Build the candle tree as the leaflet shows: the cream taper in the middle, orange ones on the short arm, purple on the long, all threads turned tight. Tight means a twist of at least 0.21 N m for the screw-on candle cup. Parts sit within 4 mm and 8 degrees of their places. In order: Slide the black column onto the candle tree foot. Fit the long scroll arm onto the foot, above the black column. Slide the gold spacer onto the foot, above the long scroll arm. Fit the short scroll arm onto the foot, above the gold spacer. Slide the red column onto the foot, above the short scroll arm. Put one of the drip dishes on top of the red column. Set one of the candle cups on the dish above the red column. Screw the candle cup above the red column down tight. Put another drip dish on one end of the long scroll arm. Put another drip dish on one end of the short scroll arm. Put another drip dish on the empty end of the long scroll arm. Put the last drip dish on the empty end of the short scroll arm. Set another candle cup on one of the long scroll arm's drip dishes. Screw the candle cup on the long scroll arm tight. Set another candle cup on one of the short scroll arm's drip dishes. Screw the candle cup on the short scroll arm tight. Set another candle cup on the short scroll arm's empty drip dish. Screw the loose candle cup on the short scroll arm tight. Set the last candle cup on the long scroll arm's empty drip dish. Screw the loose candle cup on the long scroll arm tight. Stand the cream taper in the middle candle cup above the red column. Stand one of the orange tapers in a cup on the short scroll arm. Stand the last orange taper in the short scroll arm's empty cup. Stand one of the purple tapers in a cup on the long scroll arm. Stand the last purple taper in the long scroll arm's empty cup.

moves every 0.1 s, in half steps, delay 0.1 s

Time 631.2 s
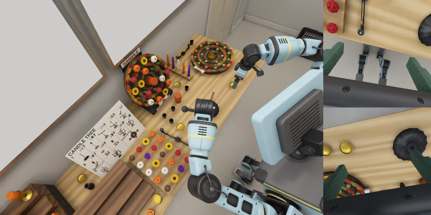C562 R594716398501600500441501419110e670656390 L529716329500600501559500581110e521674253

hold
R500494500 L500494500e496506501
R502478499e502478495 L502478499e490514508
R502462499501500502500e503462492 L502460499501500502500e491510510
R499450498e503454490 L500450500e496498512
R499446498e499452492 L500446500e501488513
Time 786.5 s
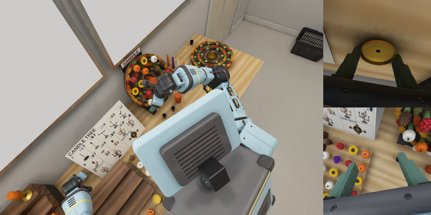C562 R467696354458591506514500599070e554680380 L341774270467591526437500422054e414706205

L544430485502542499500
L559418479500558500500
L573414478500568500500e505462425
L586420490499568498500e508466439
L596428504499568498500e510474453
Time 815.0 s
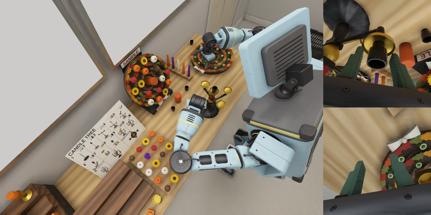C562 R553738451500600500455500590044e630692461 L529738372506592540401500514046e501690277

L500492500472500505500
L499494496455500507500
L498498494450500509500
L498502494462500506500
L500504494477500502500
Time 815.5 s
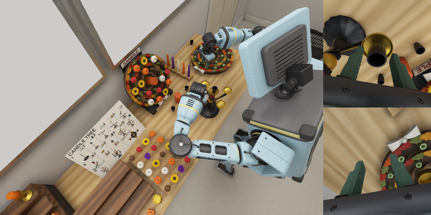C562 R553738451500600500455500590044e629692461 L529737371501600507401500514046e501684293

L500504496490500502500
hold
hold
hold
L500500500500500500460
L500500500500500500460
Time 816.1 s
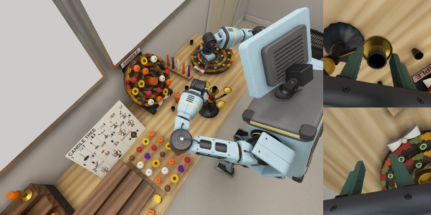C562 R553738451500600500455500590044e629692461 L529737370500600500401500514046e502683298

L500500500500500500460
L500500500
hold
hold
L500500500500544500500
L500500500500588500500e500500500
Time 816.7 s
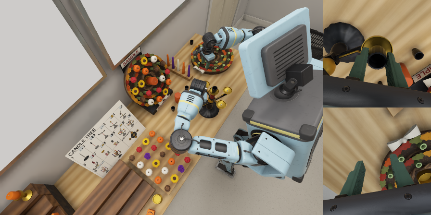C562 R553738451500600500455500590044e630692461 L529737370500600500404500527030e502683298

L500500500500602500500
L500500500500602500500
L498500501500604500500
L498500501500604500500
L498500501500602500500e500502500
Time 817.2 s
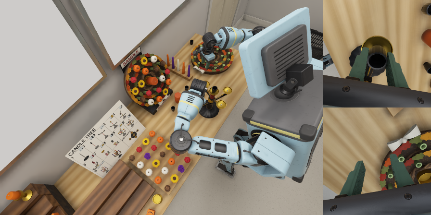C562 R553738451500600500455500590044e630692461 L529737370500600500460500592030e502685298

L498500501499602498500
L498500501499602498500
L499500503500602500500
L499500503500604500500e501500502
L499500503500604500500
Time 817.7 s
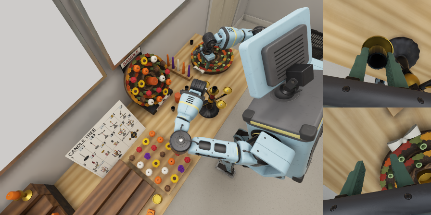C562 R553738451500600500455500590044e630692461 L529737370500600500553500585030e502687298

L499500503500602500500
L499500503500602500500
L499500503500604500500
L499500503500596500500
L499500503500560500500
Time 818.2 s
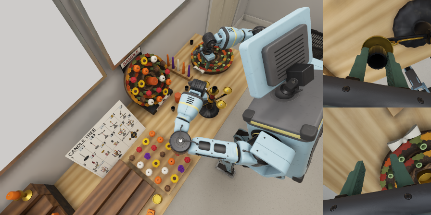C562 R553738451500600500455500590044e630692461 L529738370500600500600500495030e502689298

hold
hold
hold
L501500502500500500513
hold
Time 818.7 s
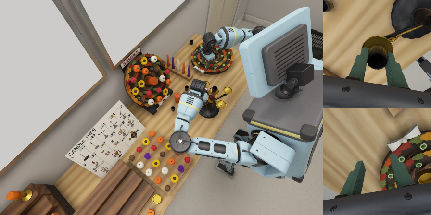C562 R553738451500600500455500590044e630692461 L529738370500600500599500486030e502689298

L501500502
hold
L500500500500474500500e499490498
L500500500500432500500
L500498500500404500500
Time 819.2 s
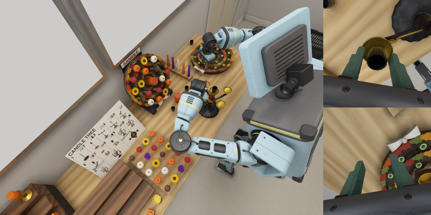C562 R553738451500600500455500590044e630692461 L529738370500600500600500500043e502688298

L500498500500394500500
L500500500500394500500e501494502
L500502500500394500500
L500500500500394500500
L500500500500394500500e500488496
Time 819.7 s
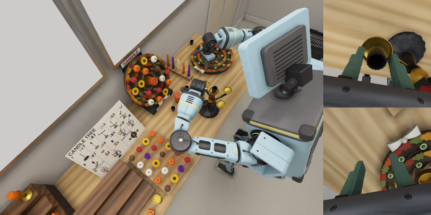C562 R553738451500600500455500590044e629692461 L529738370500600500554500584043e502687298

L500500500500394500500
L500500500500394500500
L500502500500394500500
L500500500500392500500
L500500500500394500500e502486499
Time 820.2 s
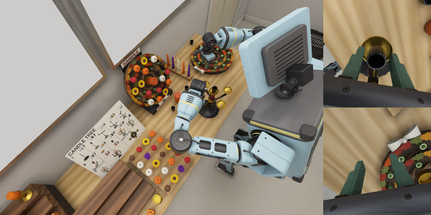C562 R553738451500600500455500590044e630692461 L529738370500600500457500590043e502685298

L500500500500394500500
L500498500501394502500
L501502497498394501500
L500500500500394500500
L500500500500394500500e502486499
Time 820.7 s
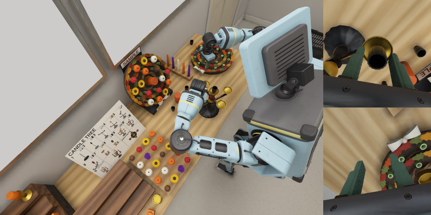C562 R553738451500600500455500590044e630692461 L529738370500600500401500511043e502683298

L500500500500394500500
L500498500500394500500
L500500500498394501500
L500500500498394501500
L500500500500394500500e501486497
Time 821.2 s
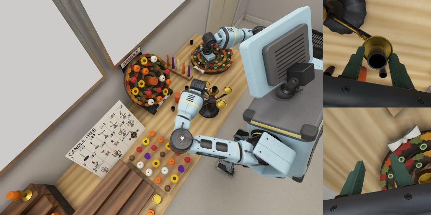C562 R553738451500600500455500590044e630692461 L529737370500600500438500422043e502681298

L500500500501394502500
L500500500501394502500
L500500500500394500500
L500500500500394500500e501486497
L500500500500394500500
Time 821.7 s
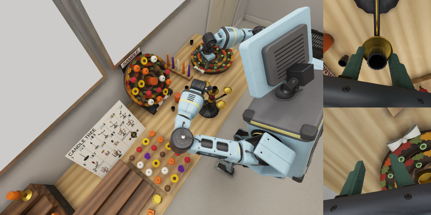C562 R553738451500600500455500590044e630692461 L529738370500600500533500406043e503679298

L502498499500418500500
L500498500500462500500
hold
hold
L500500500500500500460
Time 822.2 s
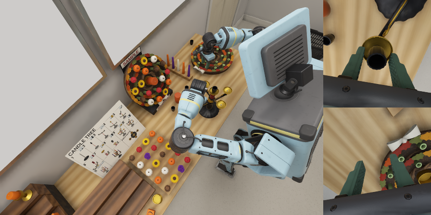C562 R553738451500600500455500590044e630692461 L529737370500600500573500431043e503676298

L500500500500500500460
L500500500500500500460
L500500500500500500470
hold
hold
L500500500500524500500
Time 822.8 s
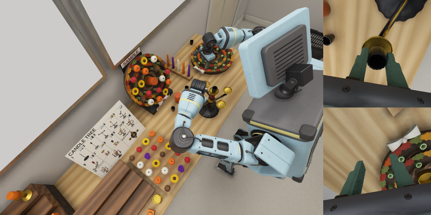C562 R553738451500600500455500590044e630692461 L529737370500600500573500431029e503677298

L500500500500568500500
L500500500500596500500
L500500500500604500500e499508503
L500500500500606500500
L500500500500608500500
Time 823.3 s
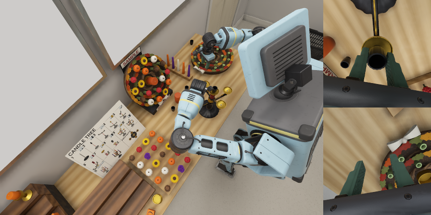C562 R553738451500600500455500590044e629693461 L529737370500600500508500400029e503678298

L500500500500608500500e499504498
L500500500500606500500
L500500500500606500500
L500500500500606500500
L500500500500606500500
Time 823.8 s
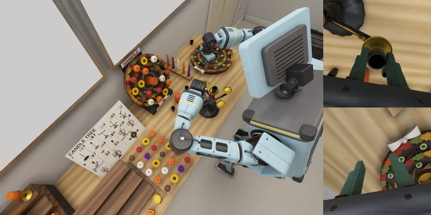C562 R553738451500600500455500590044e630692461 L529738370500600500419500441029e502681297

L500500500500608500500e500502500
L500500500500608500500
L501500502500606500500
L501500502500606500500
L501500502500606500500
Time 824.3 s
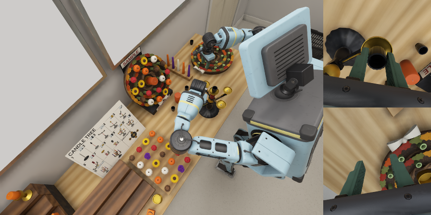C562 R553738451500600500455500590044e630692461 L529738370500600500407500537029e502683297

L500500500500608500500e501500502
L500500500500608500500
L500500500500608500500
L502500499500606500500
L502500499500606500500
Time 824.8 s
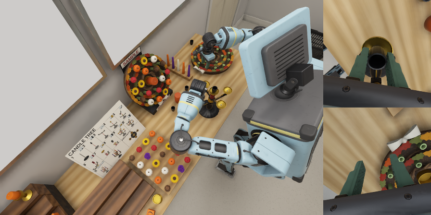C562 R553738451500600500455500590044e630692461 L529738370500600500483500599029e502685297

L502500499500606500500
L502500499500608500500e501500502
L502500499500608500500
L502500499500606500500
L502500499500606500500
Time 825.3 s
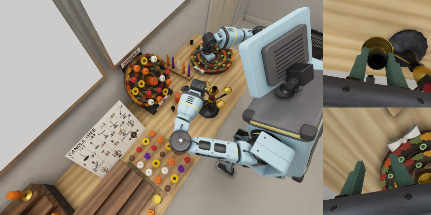C562 R553738451500600500455500590044e630692461 L529738370500600500575500566029e502687298

L502500499500606500500
L502500499500608500500e501498502
L500500500500584500500
L500500500500540500500
hold
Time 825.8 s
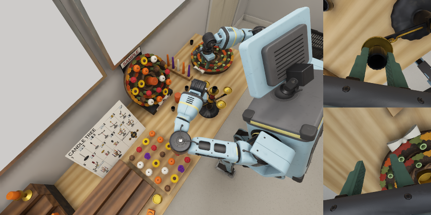C562 R553738451500600500455500590044e630692461 L529738370500600500599500485029e502688298

hold
L500500500500500500514
hold
hold
hold
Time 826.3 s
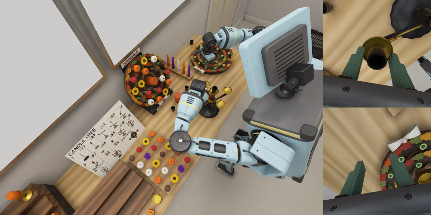C562 R553738451500600500455500590044e630692461 L529738370500600500599500484043e502688298

L500500500500492500500
L500500500500456500500
L500500500500418500500
L500500500500400500500
L500500500500396500500e500492500
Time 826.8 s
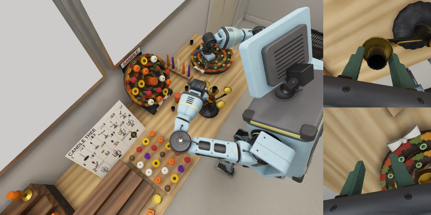C562 R553738451500600500455500590044e630692461 L529738370500600500597500526043e502688298

L500500500500396500500
L500500500500396500500
L500498500500396500500
L500500500500396500500e500492500
L500500500500396500500
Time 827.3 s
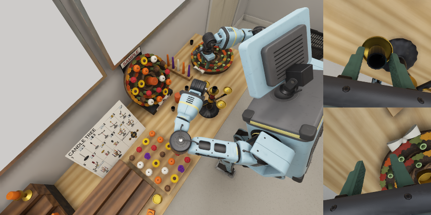C562 R553738451500600500455500590044e630692461 L529738370500600500531500595043e502687298

L500500500500396500500
L500498500500396500500e501488497
L499500498500396500500
L500500500500396500500
L500504500500398500500
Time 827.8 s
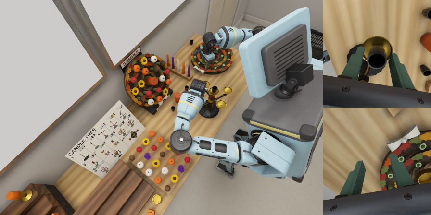C562 R553738451500600500455500590044e630692461 L529737370500600500437500578043e502684298

L500500500500396500500e501494504
L500500500500396500500
L500500500500396500500
L500498500500396500500e502488499
L500500500498396501500
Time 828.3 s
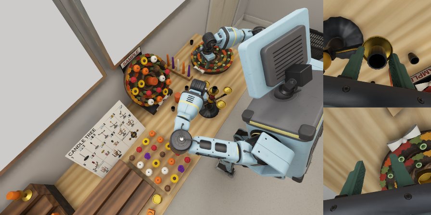C562 R553738451500600500455500590044e629693461 L529738370500600500400500490043e502683298

L500500500500396500500
L502502499500396500500e501488497
L500500500500396500500
L500498500500396500500
L500500500498396501500
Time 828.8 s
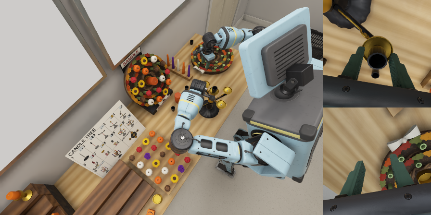C562 R553738451500600500455500590044e630692461 L529738370500600500454501411043e502680297

L500500500498396501500
L500500500500396500500e502488499
L500500500501396502500
L500500500500404500500
L500500500500440500500
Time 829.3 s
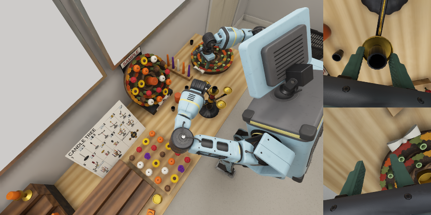C562 R553738451500600500455500590044e629692461 L529738370500600500548500412043e503678298

hold
hold
L500500500500500500460
L500500500500500500460
L500500500500500500460
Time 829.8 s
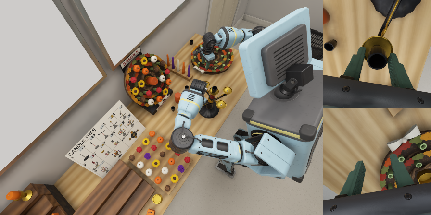C562 R553738451500600500455500590044e630692461 L529738370500600500563500422033e503678298

hold
L500500500500508500500
L500500500500544500500
L500500500500584500500e499502498
L500500500500600500500
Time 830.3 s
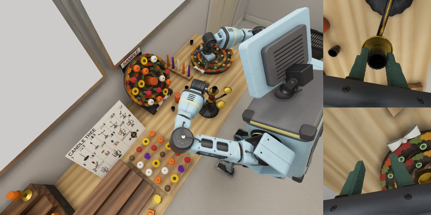C562 R553738451500600500455500590044e630692461 L529738370500600500543500410030e503678298

L500500500499602498500
L500500500499604498500
L500500500500606500500
L500500500500604500500
L500500500500604500500e499500498
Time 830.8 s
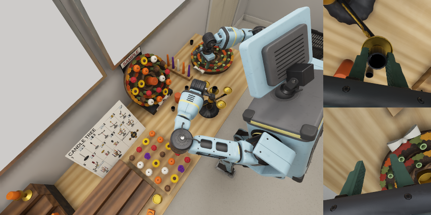C562 R553738451500600500455500590044e630692461 L529738370500600500448500414030e502681298

L500500500500604500500
L500500500500604500500
L500500500500604500500
L500500500500604500500
L500500500499604498500
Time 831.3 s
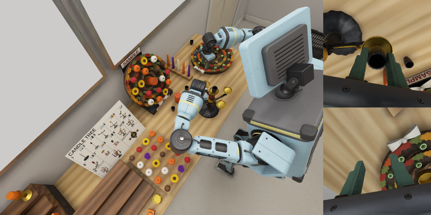C562 R553738451500600500455500590044e630692461 L529738370500600500400500496030e502683298

L500500500499604498500e499500498
L500500500500604500500
L500500500500604500500
L500500500499604498500
L500500500499604498500
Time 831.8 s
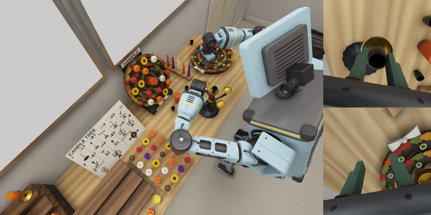C562 R553738451500600500455500590044e630692461 L529738370500600500442500581030e502684298

L500500500500604500500
L500500500500604500500e499500498
L500500500500604500500
L500500500500604500500
L500500500500604500500
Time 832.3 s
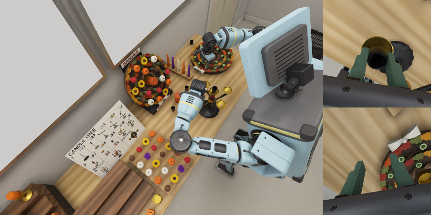C562 R553738451500600500455500590044e630692461 L529738370500600500545500589030e502686298

L500500500499604498500
L500500500499604498500
L500500500500604500500e500498500
L500500500500604500500
L500500500500596500500
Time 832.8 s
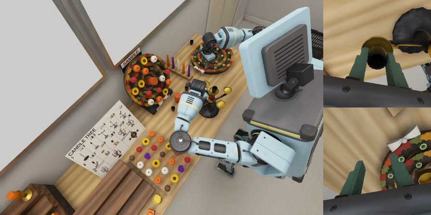C562 R553738451500600500455500590044e630692461 L529738370500600500598500520030e502688298

L500500500500560500500
L500500500500520500500
L500500500500504500500
hold
hold
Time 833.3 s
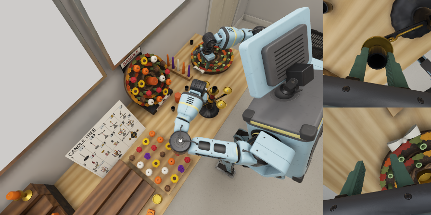C562 R553738451500600500455500590044e630692461 L529738370500600500599500484030e502688298

L500500500500500500513
hold
hold
hold
L500500500500492500500
L500500500500454500500
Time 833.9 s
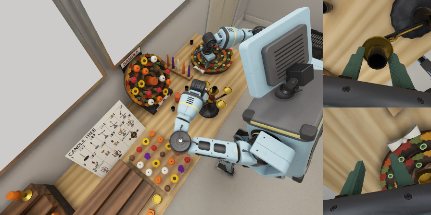C562 R553738451500600500455500590044e630692461 L529738370500600500599500484043e502688298

L500500500500414500500
L500500500500398500500e500490500
L500500500500394500500
L500500500500394500500
L500500500500392500500
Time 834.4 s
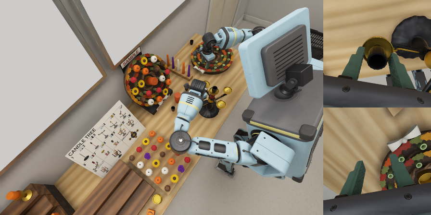C562 R553738451500600500455500590044e629692461 L529738370500600500584500555043e502687298

L500500500500394500500e501494502
L500500500500394500500
L500500500500392500500
L500500500500394500500e502488499
L500500500500394500500
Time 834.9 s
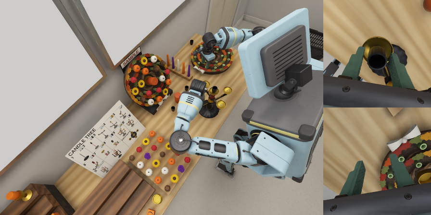C562 R553738451500600500455500590044e629693461 L529738370500600500497500600043e502686298

L500500500500394500500
L500502500500394500500
L500498500501394502500e501492504
L500498500498394501500
L502500499500394500500
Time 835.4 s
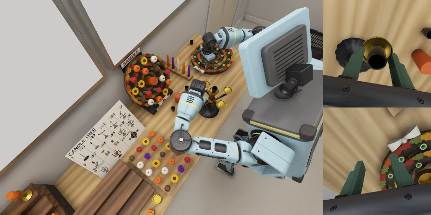C562 R553738451500600500455500590044e629693461 L529738370500600500409500542043e502684298

L500500500501394502500e502488499
L500502500500394500500
L501500502500394500500
L500502500500392500500e502488499
L500498500500392500500
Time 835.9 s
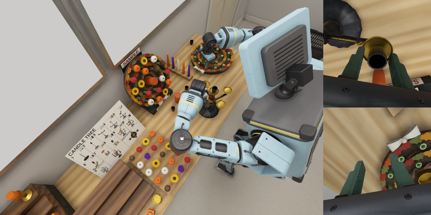C562 R553738451500600500455500590044e630692461 L529738370500600500411500454043e502682298

L500498500500394500500
L500502500500394500500
L500500500500394500500
L500500500498394501500e502484499
L500500500498394501500
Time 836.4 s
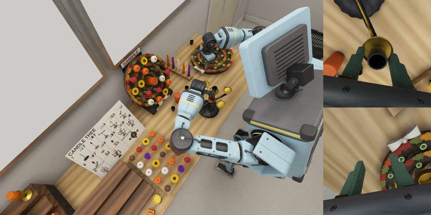C562 R553738451500600500455500590044e630692461 L529738370500600500493500400043e502680297

L500500500500394500500
L500502500500400500500
L500498500500438500500
L500498500
L500500500500498500500
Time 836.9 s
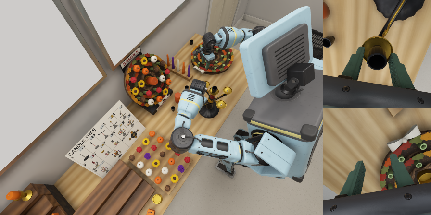C562 R553738451500600500455500590044e630692461 L529738370500600500572500431043e503678298

L500500500500500500460
L500500500500500500460
L500500500500500500462
hold
L500500500500508500500
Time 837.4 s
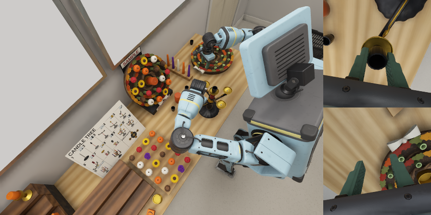C562 R553738451500600500455500590044e630692461 L529738370500600500573500431030e503678298

L500500500500546500500
L500500500500588500500e499500498
L500500500500606500500
L500500500500610500500
L500500500500610500500
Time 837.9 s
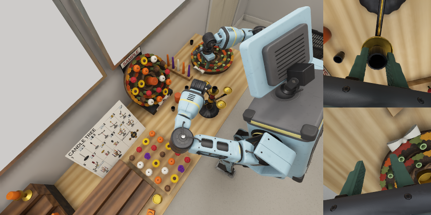C562 R553738451500600500455500590044e630691461 L529738370500600500526500403030e503678298

L500500500500610500500
L500500500500610500500
L500500500499610498500e499506503
L500500500499610498500
L500500500500610500500
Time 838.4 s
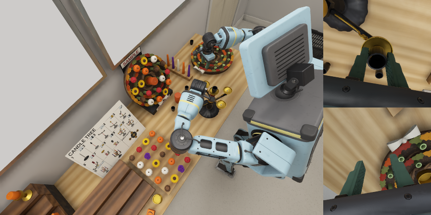C562 R553738451500600500455500590044e630692461 L529738370500600500429500429030e502681298

L500500500500610500500e500504500
L500500500500610500500
L500500500499610498500
L500500500499610498500
L500500500499610498500e500502500
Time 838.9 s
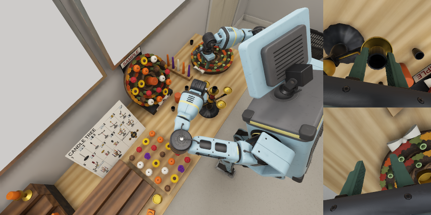C562 R553738451500600500455500590044e630692461 L529738370500600500403500526030e502684298

L500500500499610498500
L500500500499610498500
L500500500499610498500
L502500499499610498500e499502498
L502500499499610498500
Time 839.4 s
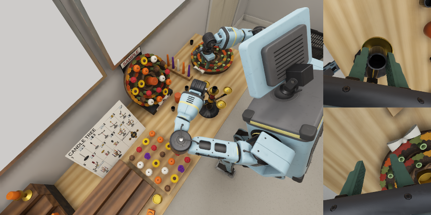C562 R553738451500600500455500590044e630692461 L529738370500600500474500597030e502686298

L502500499499610498500
L502500499499610498500
L500500500499610498500
L500500500500612500500e500498500
L500500500500612500500
